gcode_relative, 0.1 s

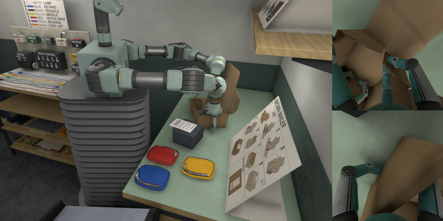R 555 -68 6, 0 3 -100, -6 100 3, 30, tips 0 -22 132, 21 12 132, -20 12 132. L 564 119 55, -15 -2 -99, 26 96 -6, 67, tips 0 8 144, 96 -54 128, -4 -6 146. Base. Camera 304 -1028 645, 1 87 -49, 100 -1 1

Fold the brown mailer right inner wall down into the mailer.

T1 G91 G1 X0.0 Y0.0 Z0.0 A0.0 B0.0 C0.0 S29.7
T2 G91 G1 X0.0 Y0.0 Z0.0 A0.0 B0.0 C0.0 S52.4
